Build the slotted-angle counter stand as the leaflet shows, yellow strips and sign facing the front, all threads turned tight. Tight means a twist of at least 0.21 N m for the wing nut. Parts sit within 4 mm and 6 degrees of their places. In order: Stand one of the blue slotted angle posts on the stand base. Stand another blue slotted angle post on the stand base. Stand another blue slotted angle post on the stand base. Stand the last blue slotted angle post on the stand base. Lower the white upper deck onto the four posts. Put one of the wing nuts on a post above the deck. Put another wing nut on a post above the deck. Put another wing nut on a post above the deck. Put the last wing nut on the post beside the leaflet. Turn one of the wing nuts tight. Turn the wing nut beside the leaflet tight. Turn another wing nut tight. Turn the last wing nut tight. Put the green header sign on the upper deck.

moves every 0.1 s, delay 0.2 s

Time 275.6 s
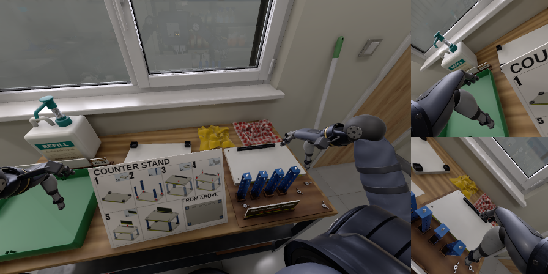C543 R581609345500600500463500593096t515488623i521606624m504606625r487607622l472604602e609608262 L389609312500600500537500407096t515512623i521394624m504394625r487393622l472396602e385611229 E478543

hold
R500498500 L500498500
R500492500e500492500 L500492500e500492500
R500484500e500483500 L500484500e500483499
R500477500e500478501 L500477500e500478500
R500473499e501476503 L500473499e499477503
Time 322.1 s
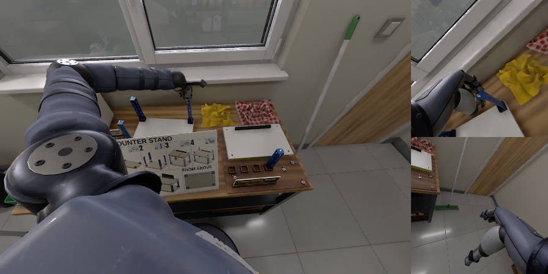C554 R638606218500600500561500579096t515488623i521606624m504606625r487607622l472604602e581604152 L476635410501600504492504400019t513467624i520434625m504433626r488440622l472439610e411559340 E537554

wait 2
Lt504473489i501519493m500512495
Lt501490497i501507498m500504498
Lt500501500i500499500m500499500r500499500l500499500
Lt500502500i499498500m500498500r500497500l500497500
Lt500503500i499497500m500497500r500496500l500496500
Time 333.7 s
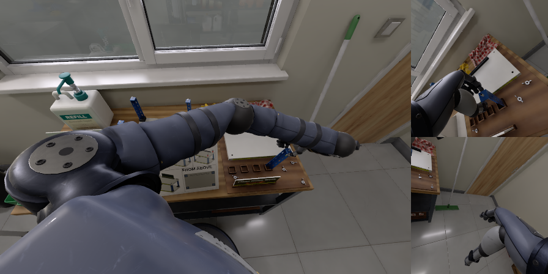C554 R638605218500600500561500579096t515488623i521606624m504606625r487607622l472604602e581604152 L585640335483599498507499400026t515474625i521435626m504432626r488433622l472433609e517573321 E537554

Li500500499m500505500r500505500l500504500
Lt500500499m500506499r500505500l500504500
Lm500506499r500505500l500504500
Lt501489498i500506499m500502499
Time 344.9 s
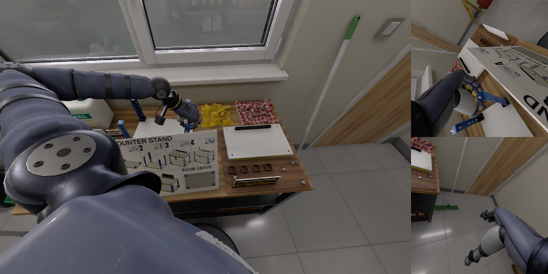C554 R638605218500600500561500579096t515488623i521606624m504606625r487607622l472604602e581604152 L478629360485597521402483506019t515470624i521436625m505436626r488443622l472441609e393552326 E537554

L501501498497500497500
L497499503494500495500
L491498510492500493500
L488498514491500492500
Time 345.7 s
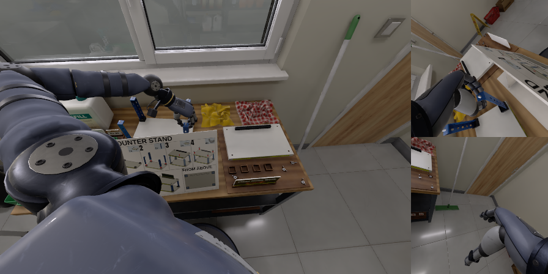C554 R638605218500600500561500579096t515488623i521606624m504606625r487607622l472604602e581604152 L475631364499600505400498508019t515470624i521436625m505436626r488443622l472441609e392552325 E537554

L497506504
L499509502500500500500m500514493
L499508501
L499506500502500501500
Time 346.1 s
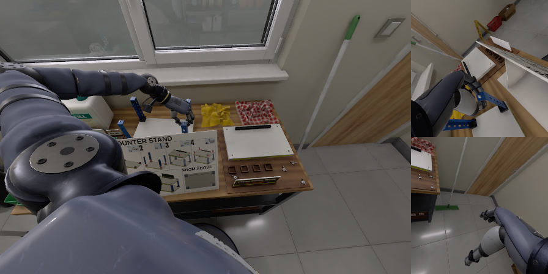C554 R638605218500600500561500579096t515488623i521606624m504606625r487607622l472604602e581604152 L473633367504600500400504508019t515470624i521436625m505436626r488443622l472441609e393553326 E537554

hold
hold
hold
Lt501485496i500509498m500507498
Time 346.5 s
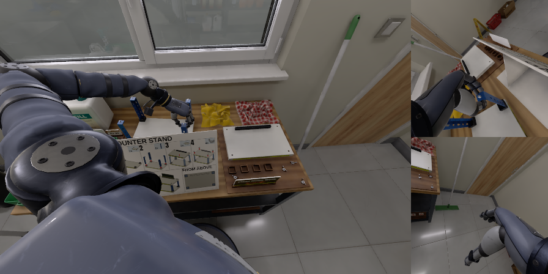C554 R638605218500600500561500579096t515488623i521606624m504606625r487607622l472604602e581604152 L472635367503600501400502508019t515470624i521436625m504436625r488443622l472441609e394553326 E537554

Lt499500500i500501500m500501500
Lt500501500i500498500m500498500r500498500l500498500
Lt500502500i500497500m500497500r500497500l500497500
Lt500503499i500496499m500496499r500495500l500495500
L500500500t500508500i500492500m500493500r500488500l499488500
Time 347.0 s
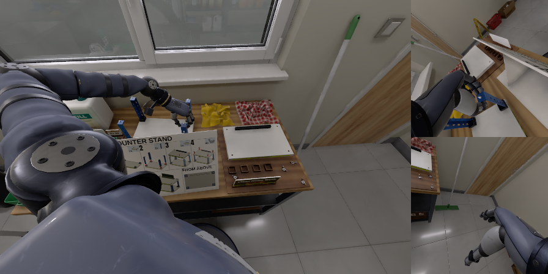C554 R638605218500600500561500579096t515488623i521606624m504606625r487607622l472604602e581604152 L472635367503600501400503508024t515473625i521434626m504434626r488441621l472439609e393553326 E537554

Lt500506500i500494500r500487500l499487500
Li500497500m500496500l501490500
hold
Lt501500500l501499500
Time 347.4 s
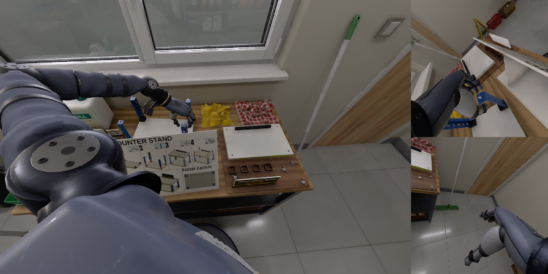C554 R638605218500600500561500579096t515488623i521606624m504606625r487607622l472604602e581604152 L472635368503600501400503508036t514479624i521428625m504428626r488430622l471427609e393553326 E537554

R500501503500502500500 L500497500
R499502509500505501500 L500493500
R498503521499511503500 L501485501500498500500
R498505533498517505500 L504475504499495501500
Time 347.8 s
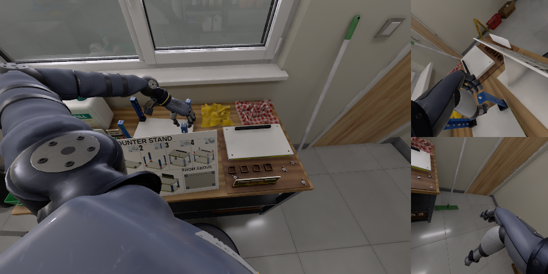C554 R638606219499600500564500577096t515488623i521606624m504606625r487607622l472604602e582604152 L472634368503600501400503508037t515479624i521428625m504427626r488427622l472425609e393553326 E537554

R497508544498523506500 L508466508499491502500t500508500i500491500m500492500r500492500l500492500
R496510552498527507500 L514460514498485503500t500516500i500483500m500483500r500485500l501486500
R496511556498529507500e541493544 L519458518498479503500t500524500i500476500m500479500r500481501l500481497
R497512557499531508500e533503559 L525458521497475504500t500525499i500477500m500475500r500476500l500481494
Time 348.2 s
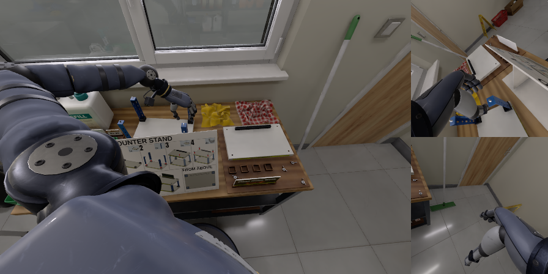C554 R637609237490599498584509553096t515488623i521606624m504606625r487607622l472604602e596599160 L476620371500600500400500494050t515486625i521420625m504420626r488420622l472417610e392551325 E537554

R496512559501531509500e528502563 L531463518496472504500t500519498i500484499m500481499l499485493
R495511560502531508500e526493560 L538471512496470504500m500488499r500489499l499489495e524496524
R494511558502531508500e521489558 L545481503496469504500i500496499r500494499
R494511557503531508500e515488557 L552489496496469503500
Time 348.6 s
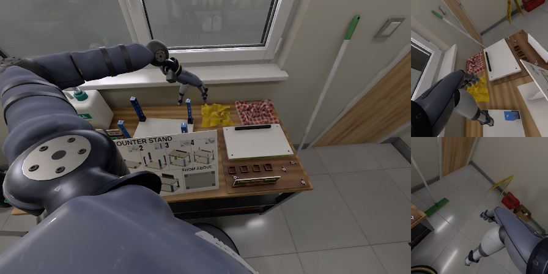C554 R635613259480598504597520516096t515488623i521606624m504606625r487607622l472604602e606599179 L486606377496600495408494461096t515510624i521398625m504396625r488398622l472399604e397551329 E537554

R494511557504531507500e511488555 L556498490495470502500l500499499
R494511557505531507500e507486552 L557500488494470502500
R494511554505529506500e503485548 L557501487494469502500
R495510547505526505500e501484541 L556502487495469501500
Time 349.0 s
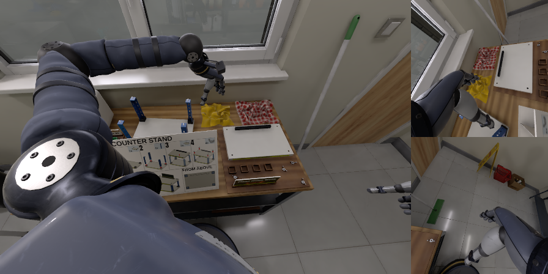C554 R632619287474594521589532468096t515488623i521606624m504606625r487607622l472604602e614593210 L511602374495599484439485422096t515512623i521394624m504394625r488393621l472396602e419548345 E537554

R496507537505522504500e499487533 L554506484495470501500
R498504525504515503500e497494523 L553509480495470500500
R498502514502508501500 L551513477495470498500
R499501505501503500500 L549516476495470497500
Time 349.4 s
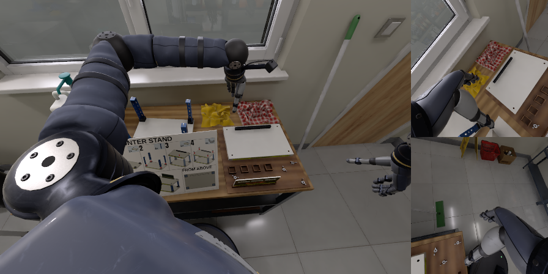C554 R631622303477591534574539445096t515488623i521606624m504606625r487607622l472604602e614588222 L532604368501597477474478406096t515512623i521394624m504394625r488393621l472396602e440548352 E537554

L548518475495470497500
L548519474495470497500e557511492
L548519474495470496500
L548519474496470496500
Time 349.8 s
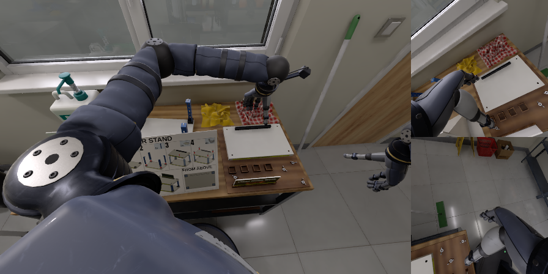C554 R631622306478591536571540442096t515488623i521606624m504606625r487607622l472604602e613588226 L557611356518595473521470407096t515512623i521394624m504394625r488393621l472396602e473552351 E537554

L545518475496471497500
L540516477496475497500
L532513482497480497500
L521509488498486498500e525506484
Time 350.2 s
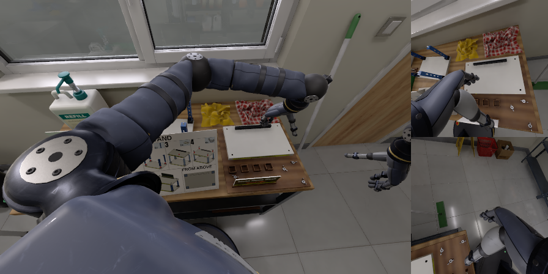C554 R631621306478591536571540442096t515488623i521606624m504606625r487607622l472604602e613588226 L576619345533592478555463425096t515512623i521394624m504394625r488393621l472396602e495559343 E537554

L511505493499492499500e512500491
L504501497
hold
L500499501
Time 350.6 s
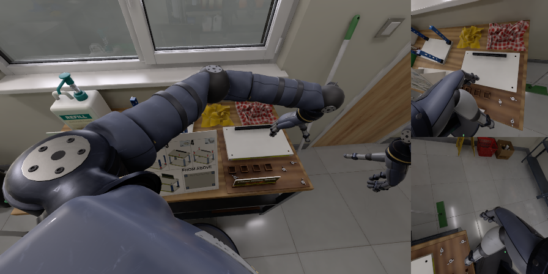C554 R631622306478591536571540442096t515488623i521606624m504606625r487607622l472604602e613588226 L583622342537591481564460434096t515512623i521394624m504394625r488393621l472396602e502561338 E537554

hold
hold
hold
hold
hold
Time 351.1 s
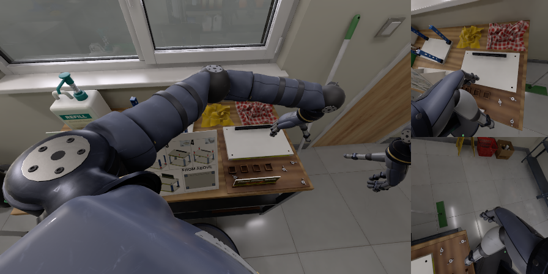C554 R631622306478591536571540442096t515488623i521606624m504606625r487607622l472604602e613588226 L583622342537591481564460434096t515512623i521394624m504394625r488393621l472396602e502561338 E537554

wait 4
B500500496
B500500489
B500500478
R501500499 L501500498 B500500468
R502500498 B500500458
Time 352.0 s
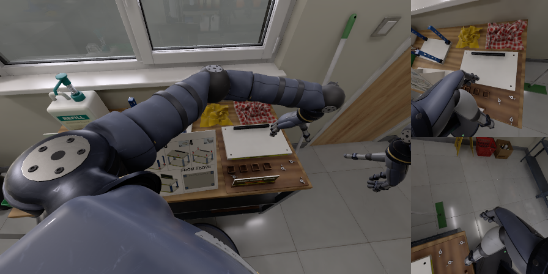C554 R631622306478591536571540442096t515488623i521606624m504606625r487607622l472604602e614588227 L583622342537591481564460434096t515512623i521394624m504394625r488393621l472396602e501561338 E537554

L502500498 B500500449
B500500441
R500500499 B500500435
R500500499500501500500 L500499499 B500500429
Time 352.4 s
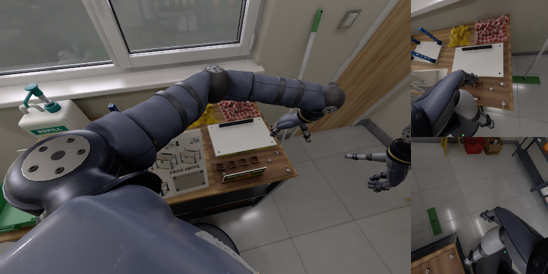C554 R631622305478591536571540442096t515488623i521606624m504606625r487607622l472604602e613588226 L583622342537591481564460434096t515512623i521394624m504394625r488393621l472396602e502561337 E537554

B500500425
R500499499 B500500421
B500500419
B500500419
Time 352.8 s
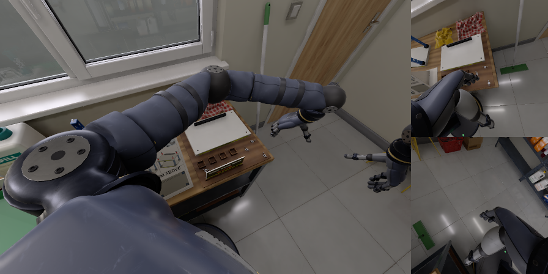C554 R631622305478591536570540441096t515488623i521606624m504606625r487607622l472604602e613588229 L583622342537591481564460434096t515512623i521394624m504394625r488393621l472396602e499561338 E537554

B500500420
B500500422
B500500425
B500500430
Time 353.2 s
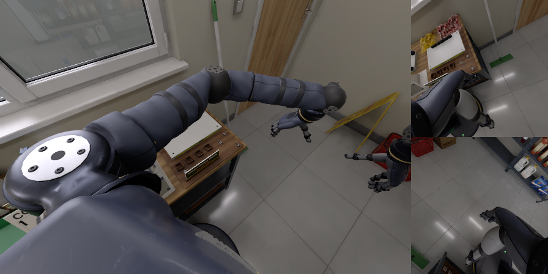C554 R631622305478591536570540441096t515488623i521606624m504606625r487607622l472604602e613588226 L583622342537591481564460434096t515512623i521394624m504394625r488393621l472396602e502561338 E537554

B500500436
R499500500 B500500443
B500500451
B500500460
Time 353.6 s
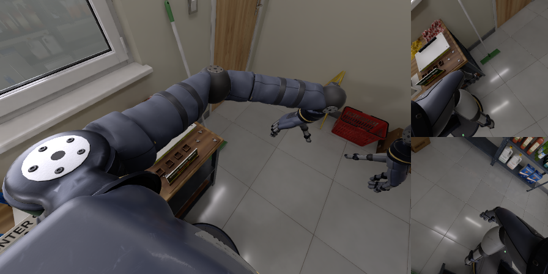C554 R631622305478591536570540442096t515488623i521606624m504606625r487607622l472604602e613588229 L583622342537591481564460434096t515512623i521394624m504394625r488393621l472396602e499561338 E537554

R499500501 L499500501 B500500470
B500500480
R498499502 L498500501 B500500490
R498499502500499500500 L498500501 B504500498
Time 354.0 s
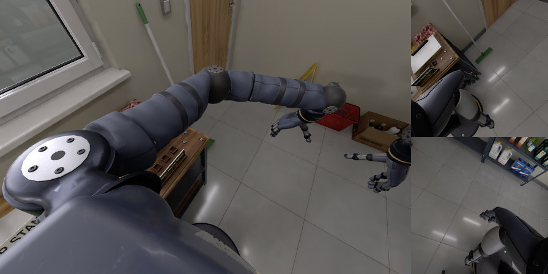C553 R631622305478591536570540442096t515488623i521606624m504606625r487607622l472604602e613588227 L583622342537591481564460434096t515512623i521394624m504394625r488393621l472396602e501561338 E537554

L498500501 B512500501
B522500501
L502502503 B533500500
B542500499
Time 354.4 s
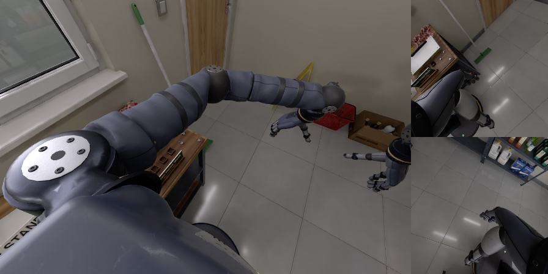C553 R631622306478591536571540442096t515488623i521606624m504606625r487607622l472604602e614588226 L583622342537591481564460434096t515512623i521394624m504394625r488393621l472396602e502561338 E537554

B550500499
B556500500
B560500500
B563500499
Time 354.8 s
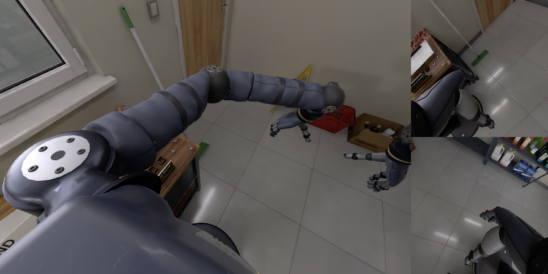C553 R631622306478591536571540442096t515488623i521606624m504606625r487607622l472604602e611588224 L583622342537591481564460434096t515512623i521394624m504394625r488393621l472396602e500561336 E537554

B563500499
B562500500
B558500500
B553500500
